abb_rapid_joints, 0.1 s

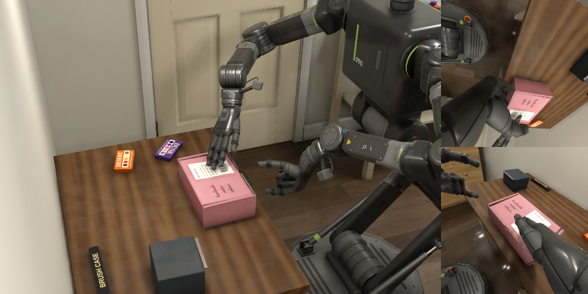R joints 51 43 -65 107 68 -58 31, 413 -70 846, -33 27 -90, 83 54 -15, 30, tips 55 104 74, 27 144 97, 4 154 101, -22 146 96, -39 120 89. L joints 83 62 -110 132 35 -42 -118, 424 141 906, 81 -55 -22, 24 -3 97, 52, tips 15 -1 125, 15 -92 126, 7 -44 74, -10 -40 66, -21 -39 59. Torso joints 301. Base. Camera 896 1161 1772, -26 -78 -57, -95 32 0
T_ROB_R: MoveAbsJ [51.1,43.2,-64.7,107.2,68.3,-58.1,31.5], vmax, fine, tool0;
T_ROB_R: g_MoveTo 30.3;
T_ROB_R: Set_thumb [55.3,103.8,74.0];
T_ROB_R: Set_index [26.7,143.8,97.0];
T_ROB_R: Set_middle [3.9,154.4,101.3];
T_ROB_R: Set_ring [-21.6,145.7,96.0];
T_ROB_R: Set_little [-39.4,120.3,88.5];
T_ROB_L: MoveAbsJ [83.2,62.1,-109.7,132.2,34.9,-42.4,-118.1], vmax, fine, tool0;
T_ROB_L: g_MoveTo 51.5;
T_ROB_L: Set_thumb [14.8,-1.3,124.6];
T_ROB_L: Set_index [15.2,-91.9,125.8];
T_ROB_L: Set_middle [6.7,-43.8,73.8];
T_ROB_L: Set_ring [-10.1,-40.0,66.1];
T_ROB_L: Set_little [-21.4,-38.9,59.4];
Set_torso [300.9];
Set_base [0.0,0.0,0.0];

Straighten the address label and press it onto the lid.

T_ROB_R: MoveAbsJ [50.0,44.6,-65.0,110.8,67.6,-59.1,34.2], vmax, fine, tool0;
T_ROB_R: g_MoveTo 30.6;
T_ROB_R: Set_thumb [55.3,103.8,74.1];
T_ROB_R: Set_index [26.6,143.8,97.0];
T_ROB_R: Set_middle [4.4,155.5,100.2];
T_ROB_R: Set_ring [-18.7,136.7,106.0];
T_ROB_R: Set_little [-40.1,122.4,85.5];
T_ROB_L: MoveAbsJ [90.5,71.2,-115.1,129.8,49.5,-33.1,-137.2], vmax, fine, tool0;
T_ROB_L: g_MoveTo 51.6;
T_ROB_L: Set_thumb [14.9,-1.1,124.5];
T_ROB_L: Set_index [15.3,-92.1,125.8];
T_ROB_L: Set_middle [6.6,-43.7,73.1];
T_ROB_L: Set_ring [-10.2,-40.0,66.2];
T_ROB_L: Set_little [-20.6,-39.0,58.6];
Set_base [0.0,0.1,0.0];
